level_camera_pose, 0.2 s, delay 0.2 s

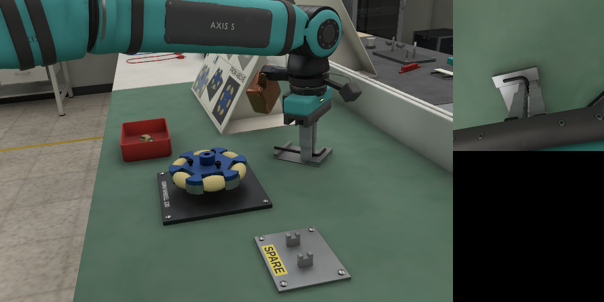R 134 328 719, 1 100 0, -55 1 -84, 5. Camera 1194, -3 40 92, 100 6 0
R534582430501600500445501416005

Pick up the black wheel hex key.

R533569429496600494446493416000
